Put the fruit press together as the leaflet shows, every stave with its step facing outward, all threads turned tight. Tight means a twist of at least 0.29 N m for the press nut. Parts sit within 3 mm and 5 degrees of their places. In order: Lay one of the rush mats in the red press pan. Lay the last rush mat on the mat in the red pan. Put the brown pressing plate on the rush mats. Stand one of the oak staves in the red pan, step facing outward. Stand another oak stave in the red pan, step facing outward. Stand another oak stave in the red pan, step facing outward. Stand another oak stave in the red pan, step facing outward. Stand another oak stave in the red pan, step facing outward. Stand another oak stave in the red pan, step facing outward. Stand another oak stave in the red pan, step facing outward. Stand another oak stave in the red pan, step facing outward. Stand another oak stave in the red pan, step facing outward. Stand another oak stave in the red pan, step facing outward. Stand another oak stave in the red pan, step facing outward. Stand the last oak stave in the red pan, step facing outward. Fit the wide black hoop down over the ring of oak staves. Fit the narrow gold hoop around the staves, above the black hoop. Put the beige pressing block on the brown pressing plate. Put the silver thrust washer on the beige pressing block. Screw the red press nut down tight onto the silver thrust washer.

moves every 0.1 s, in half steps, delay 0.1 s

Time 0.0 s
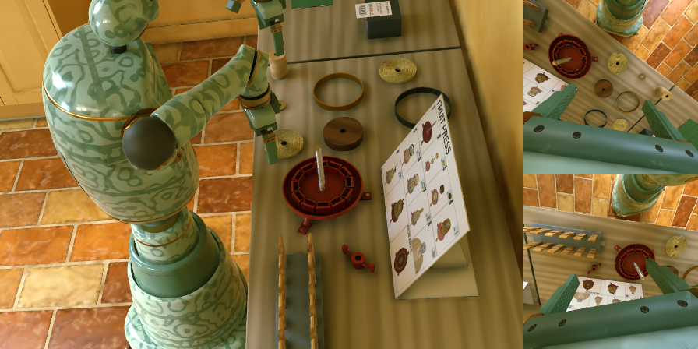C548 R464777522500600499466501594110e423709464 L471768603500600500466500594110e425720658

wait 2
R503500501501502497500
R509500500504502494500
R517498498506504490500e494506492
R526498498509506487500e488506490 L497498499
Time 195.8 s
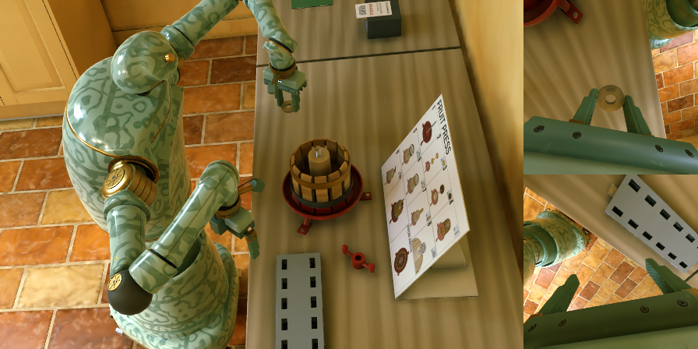C548 R442825493501600499574499433110e393795446 L476839616499600501417499556042e452778680

L528440395
L528442395
L528442395
L528442395
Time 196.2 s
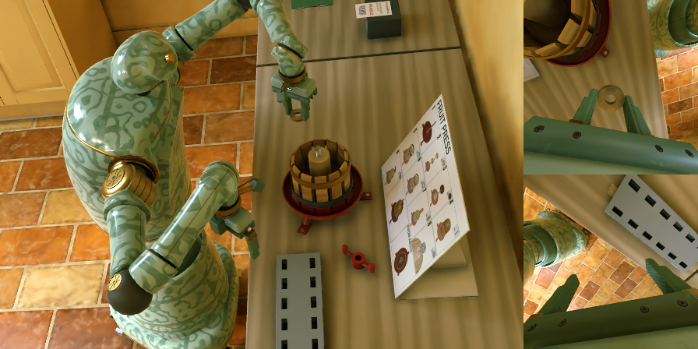C548 R442825493501600499574499433110e393795446 L482828596499600501417499556042e457772663

L528442395
L530448394
L530456398
L524474417
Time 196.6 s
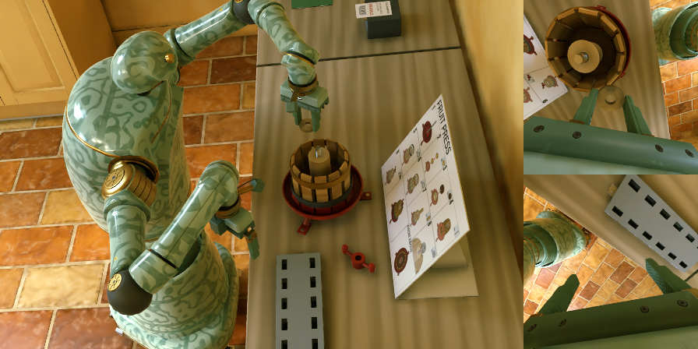C548 R442825493501600499574499433110e393795446 L489816573499600501417499556042e457767637

L520494441
L514516466
L510530484
L504522496
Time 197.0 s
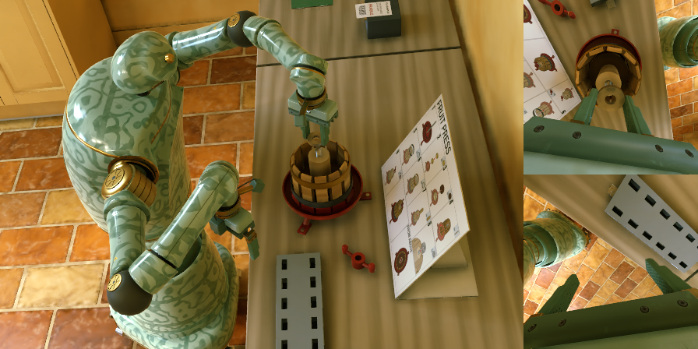C548 R442825493501600499574499433110e393795446 L493815558500600501417499556042e454770618

hold
hold
hold
hold
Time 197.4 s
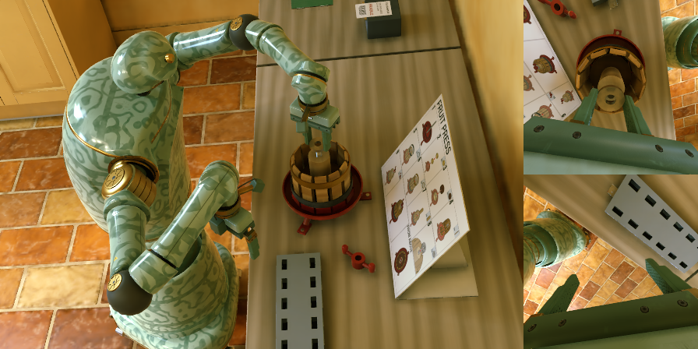C548 R442825493501600499574499433110e393795446 L494817558500600500417500556042e455771618

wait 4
L498508501
L496520502
L496526502
L498526501
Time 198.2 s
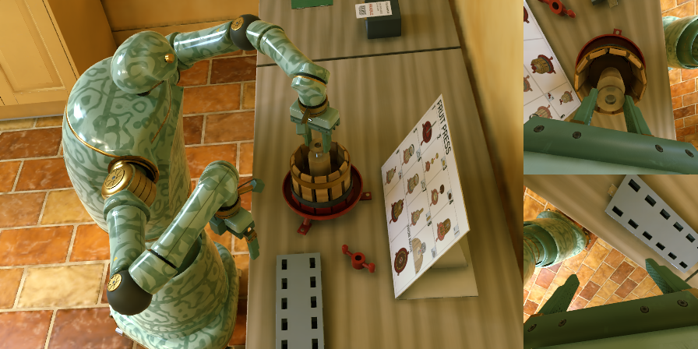C548 R442825493501600499574499433110e393795446 L494820558500600501417500556042e456772619

L498524501
L498522501
L500514500
hold
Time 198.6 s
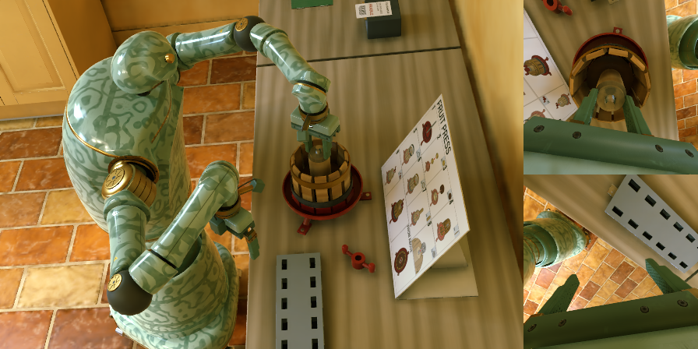C548 R442825493501600499574499433110e393795446 L494825558500600500417500556042e457774620

hold
hold
L498500501500500500514
hold
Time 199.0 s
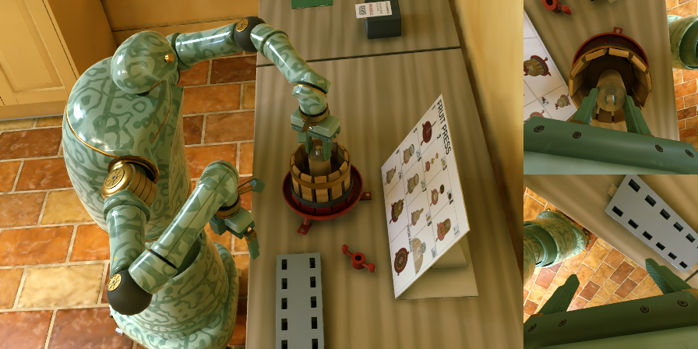C548 R442825493501600499574499433110e393795446 L494826558500600500417500556045e457775620

hold
hold
R507494501500496500460 L498486501
R524484504500488500460 L498464501
R548488507500476500460 L499448507
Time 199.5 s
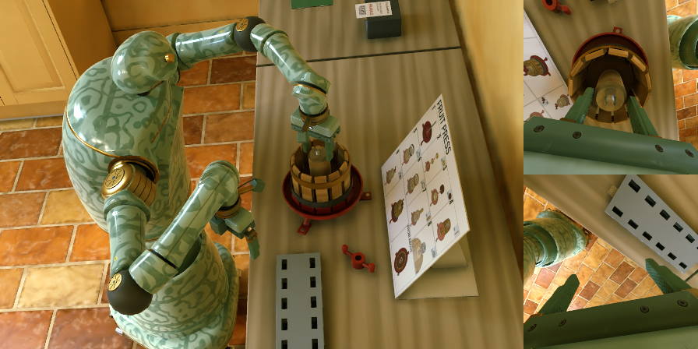C548 R443824493501600499575499434105e393795446 L493825558500600500417500556056e457774620

R572502511500464500478 L500442518
R593520512500450500500 L498450541
R609534513499438498500 L497464571
R614542515499428498500 L495478598
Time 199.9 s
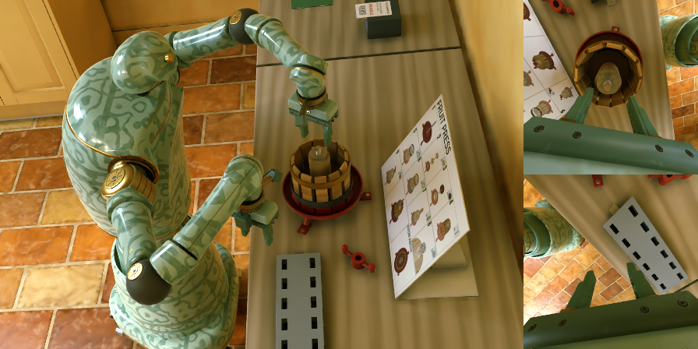C548 R458825495500600500589500455052e405791450 L493814563500600500417500556056e455768623

R613546516499422498500 L491490618
R612550514501420497500 L490498628
R612550514501422497500 L490504630
R611554512498424496500 L491508631
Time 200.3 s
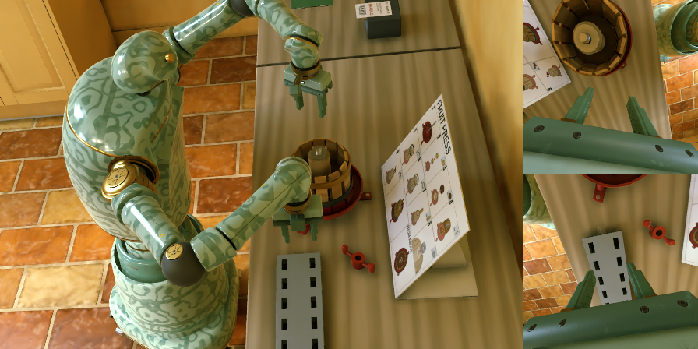C548 R485836500499600499599501517052e427791462 L491811590501600500417501556056e454764656

R609558513498426496500 L492512633
R596562513501436497500 L491514631
R576564509501452497500 L490514630
R551560504499468498500 L490520625
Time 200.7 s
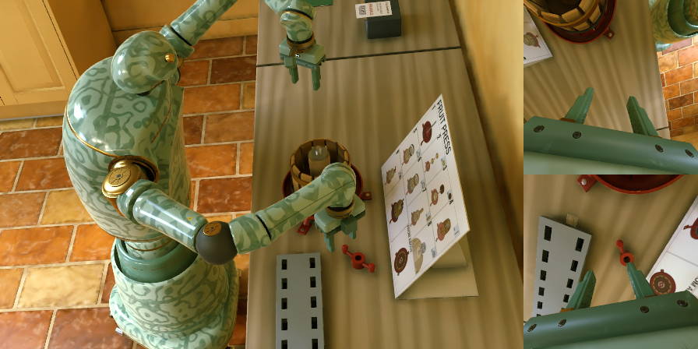C548 R505847503499600499581501559052e439793472 L489814614500600500417501556056e449765675

R526552503499482498500 L491528618
R509538500 L492534597
R502518499501498497500 L494538565
L495530536
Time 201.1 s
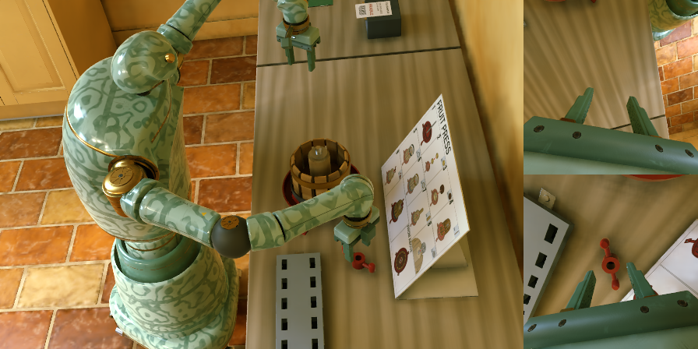C548 R512859504500600499570501571052e444799478 L486821640500600500417500556056e438772695

R499498498499500498500 L498514514
hold
hold
L497500499
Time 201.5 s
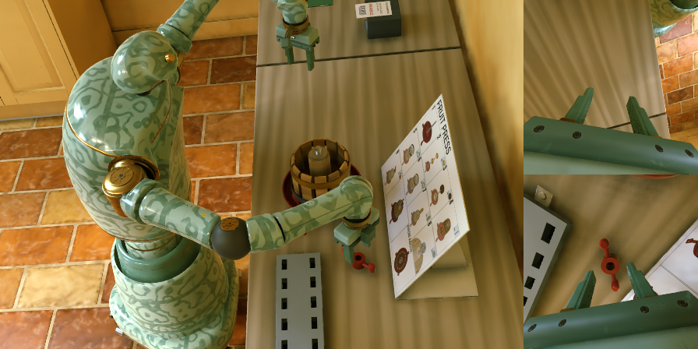C548 R512859504501600498570501571052e444799478 L486824643500600500417500556056e437774697

hold
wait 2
R498520501
R497542499
R497552499
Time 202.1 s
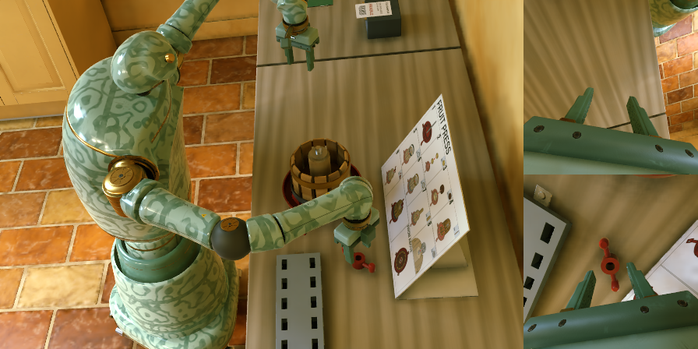C548 R512860504501600498570500571052e444800478 L485824643500600500417500556056e437774696

R500546500
R498526501
R498506501500498500460
R498500501500498500460
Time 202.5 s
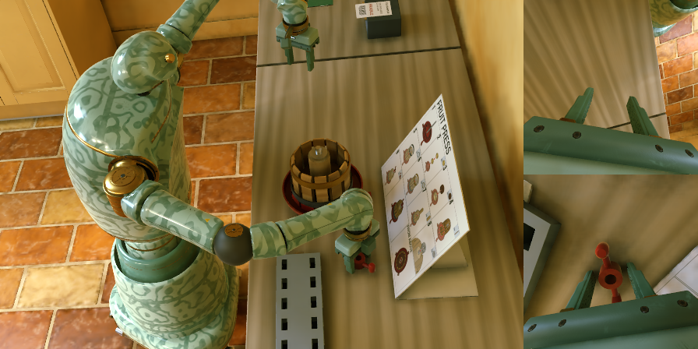C548 R512870504501600499570501571052e444805478 L485824643500600500417500556056e437774696

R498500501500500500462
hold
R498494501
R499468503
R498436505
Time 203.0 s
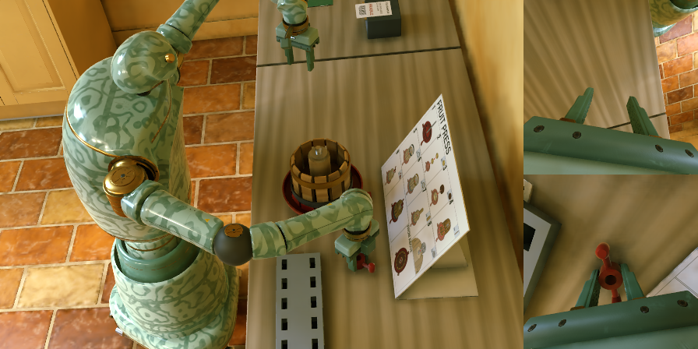C548 R512870504501600499570501572033e444805478 L485824643500600500417500556056e437774696

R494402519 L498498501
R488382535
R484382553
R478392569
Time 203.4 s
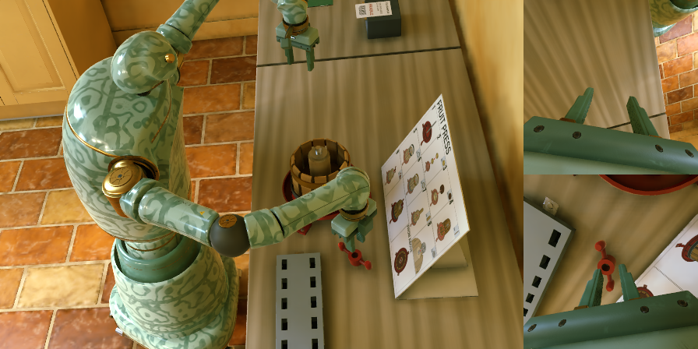C548 R511851508501600498570500572011e444795478 L485824643500600500417500556056e437774696

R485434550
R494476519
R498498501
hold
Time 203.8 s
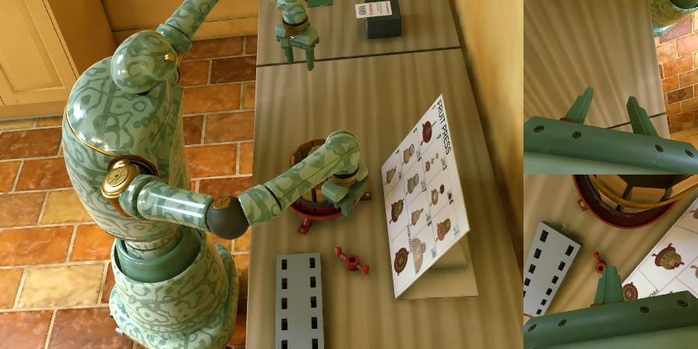C548 R507836517501600498570501572000e444786481 L485824643500600500417500556056e437774696

hold
R497502481
R498512461500500500540
R501530448500498500540
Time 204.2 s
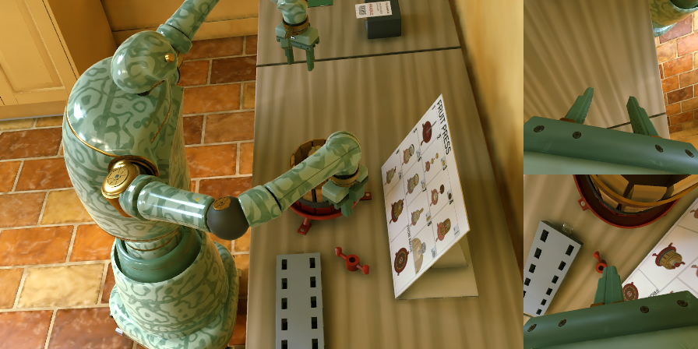C548 R507836516501600498570501572000e444786481 L485824643500600500417500556056e437774696

R501546448500498500540
R498566456500498500513
R499578467500498500500
R499574480
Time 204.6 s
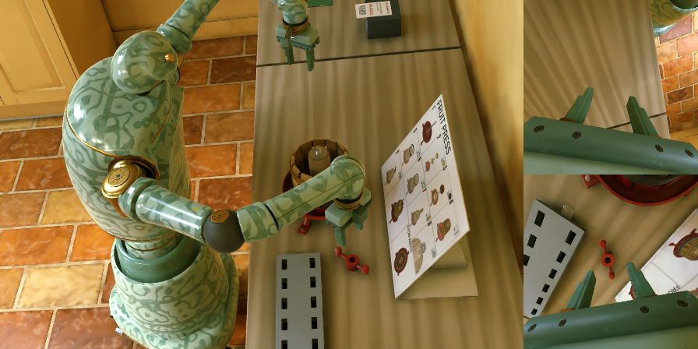C548 R508848505500600499569501573052e441794475 L485824643500600500417500556056e437774696

R498558492499498498500
R497530499
R498508501
hold
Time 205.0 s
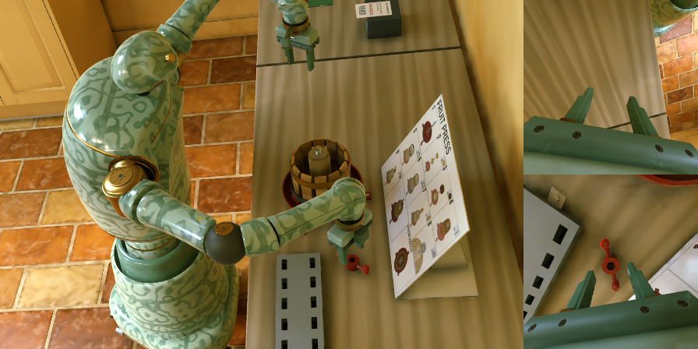C548 R508859503501600498568501574052e441798474 L485824643500600500417500556056e437774696

hold
R500520500
R499542498
R499550498
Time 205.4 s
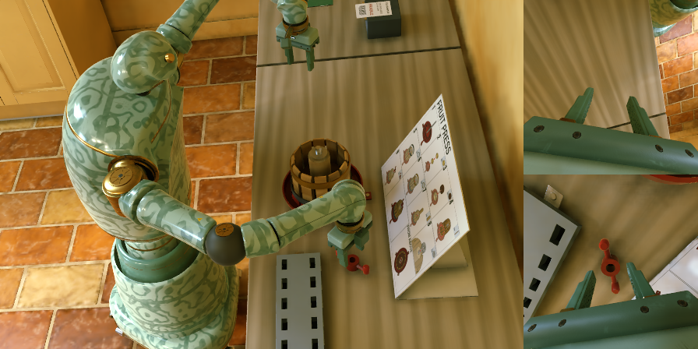C548 R508862503501600498568501574052e441799474 L485824643500600500417500556056e437774696

R500546500
R500526500
R498508501502500499460
R498498501502500499460
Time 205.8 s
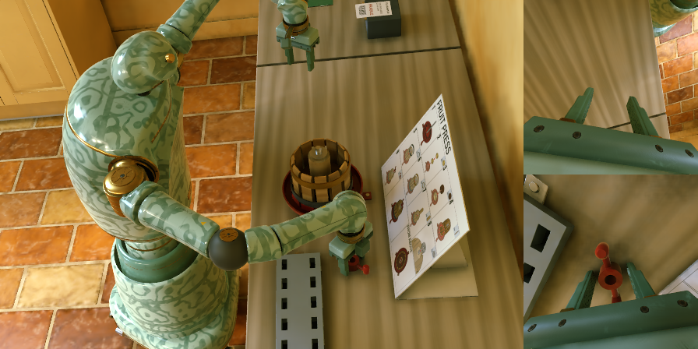C548 R508870503501600499568500574052e442804474 L486824643500600500417500556056e437774696

R498498501500500500460
R500498500500500500490
R500494500500500500490
R498468501500500500490
R498434505
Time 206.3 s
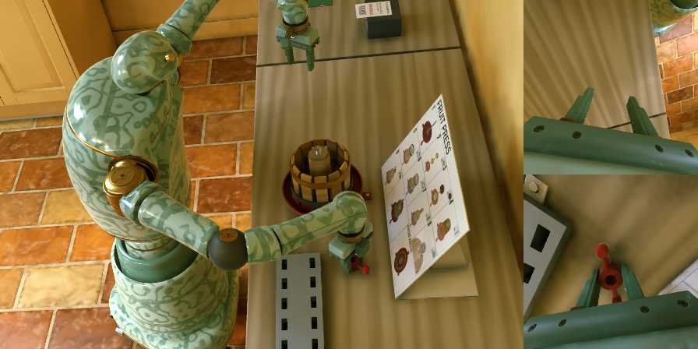C548 R508869503501600499568500574033e441803474 L486824643500600500417500556056e437774696

R495402521
R491382536
R487378555
R482388571
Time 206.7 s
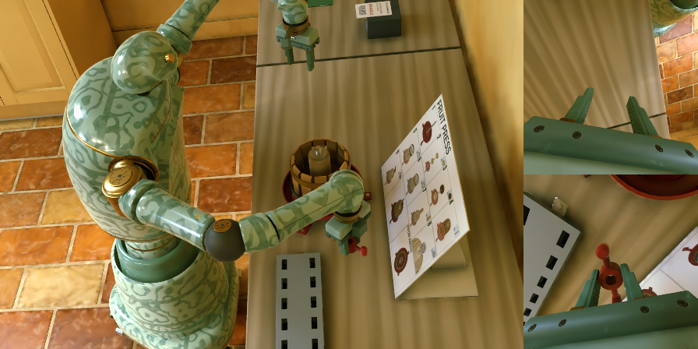C548 R507851507501600499568500573033e441794475 L486824643500600500417500556056e437774696

R478400587
R476408596
R475416604
R474424606
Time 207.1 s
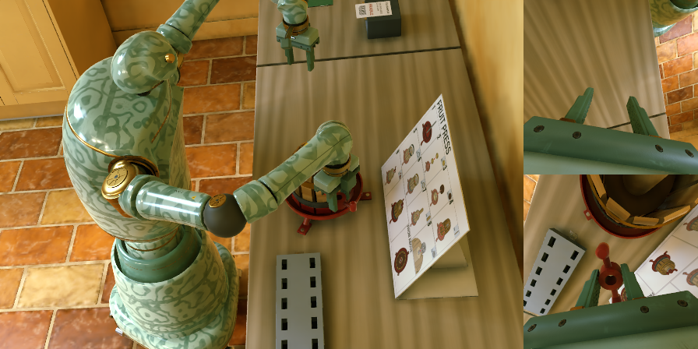C548 R502829524501600499568500573033e443782482 L486824643500600500417500556056e437774696

R474432609
R473440607e518470564
R477462589e519484557
R484484566
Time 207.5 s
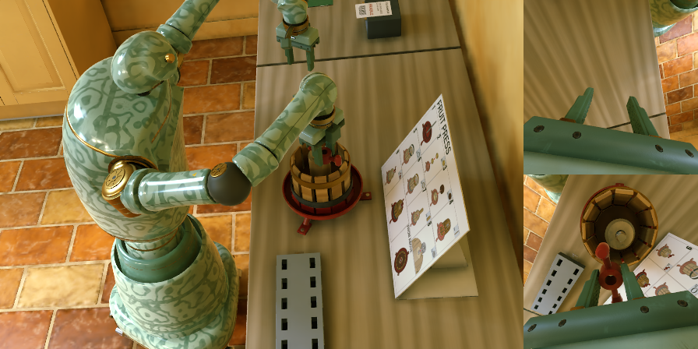C548 R496814547501600498568500573033e447773496 L486824643500600500417500556056e437774696

R489510541
R493528521
R498522510
hold
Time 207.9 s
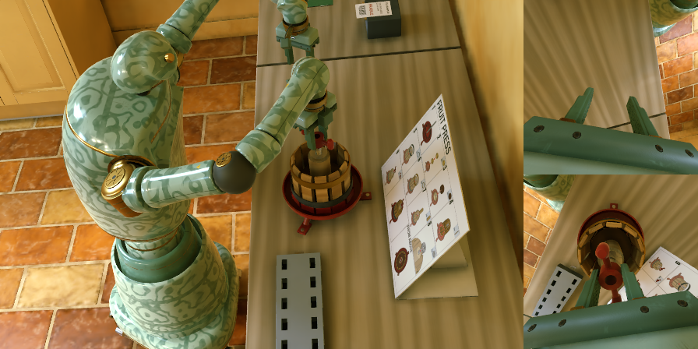C548 R493816558501600499568500573033e449774501 L485824643500600500417500556056e437774696

hold
R497496499
hold
hold
R499504498
